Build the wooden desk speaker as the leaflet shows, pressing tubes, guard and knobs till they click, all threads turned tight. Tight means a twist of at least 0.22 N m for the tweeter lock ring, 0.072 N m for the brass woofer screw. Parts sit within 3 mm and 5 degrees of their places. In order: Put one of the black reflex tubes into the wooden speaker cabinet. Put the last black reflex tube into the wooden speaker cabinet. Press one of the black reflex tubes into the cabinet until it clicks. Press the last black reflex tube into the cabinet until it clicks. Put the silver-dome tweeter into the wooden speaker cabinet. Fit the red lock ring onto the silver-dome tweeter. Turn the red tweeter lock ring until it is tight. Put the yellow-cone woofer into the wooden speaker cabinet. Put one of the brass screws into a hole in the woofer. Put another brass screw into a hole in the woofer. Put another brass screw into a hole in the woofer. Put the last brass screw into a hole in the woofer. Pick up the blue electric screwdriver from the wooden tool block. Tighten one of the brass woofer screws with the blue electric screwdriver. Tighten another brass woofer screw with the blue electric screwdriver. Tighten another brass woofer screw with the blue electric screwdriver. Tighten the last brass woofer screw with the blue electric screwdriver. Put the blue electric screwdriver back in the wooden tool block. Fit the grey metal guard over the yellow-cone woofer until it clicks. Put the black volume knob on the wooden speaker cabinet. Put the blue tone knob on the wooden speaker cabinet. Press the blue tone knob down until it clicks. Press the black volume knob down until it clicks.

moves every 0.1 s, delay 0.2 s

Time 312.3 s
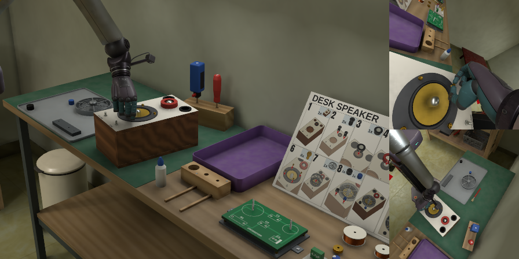C526 R450675627501600496527496404000t518534606i519555608m506544572r490541564l479539558e403548630

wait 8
R500500499
R500501499
hold
R499502500
hold
hold
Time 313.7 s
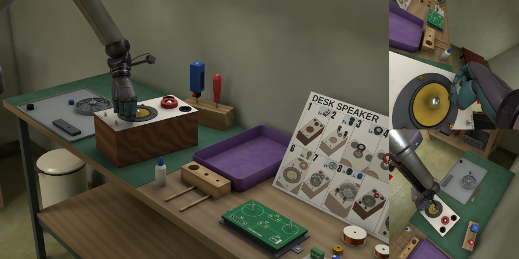C526 R451676627501600496527496404000t518534606i519555608m506544572r490541564l479539558e403549630

R499499499
hold
hold
hold
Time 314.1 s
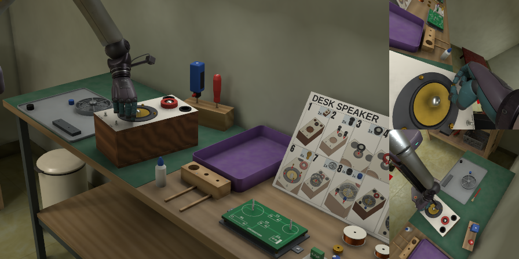C526 R451676627501600496527496404000t518534606i519555608m506544572r490541564l479539558e403549630

hold
R499500500
R499501500
R499502500
R499502499
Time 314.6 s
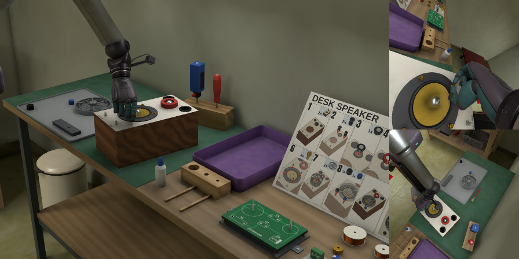C526 R451676627501600496527496404000t518534606i519555608m506544572r490541564l479539558e403549630

hold
hold
hold
hold
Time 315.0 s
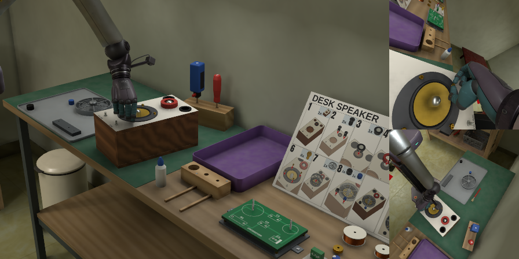C526 R450677627501600496527496404000t518534606i519555608m506544572r490541564l479539558e404550631

hold
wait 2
Ri500499500
Rt500500499i500499500
Rt500498500i500502500
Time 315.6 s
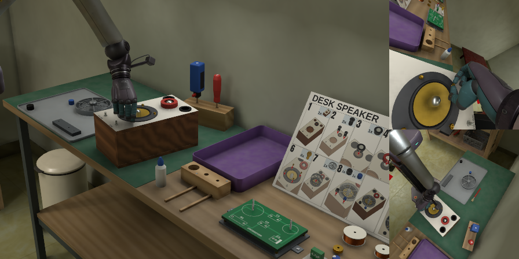C526 R450677627501600496527496404000t518534607i519555608m506544572r490541564l479539558e404550631

Rt500495502i499505500
Rt500494501i499506500
Rt500497500i499506500
hold
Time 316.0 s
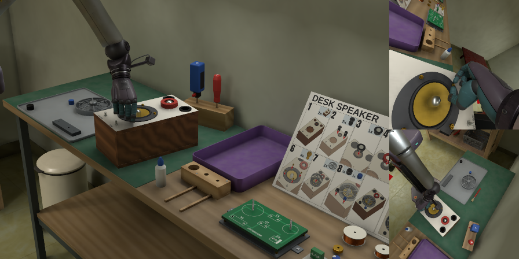C526 R450677627501600496527496404005t518531607i518558608m506544573r490541564l479539558e404550631

hold
R500496500
R500488500
R499481499t500501500m500500501r500500501l500500501
R499479499
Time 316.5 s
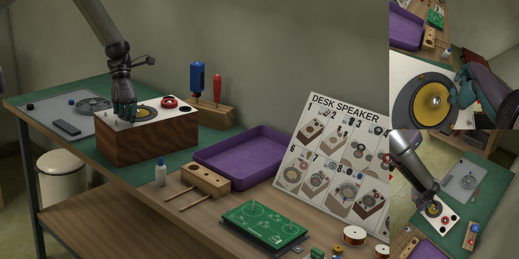C526 R450677627501600496527496404009t518529607i518563608m506544573r490541564l479539558e403550631

R499483499r500500502
R499490500t500501500m500500501
hold
hold
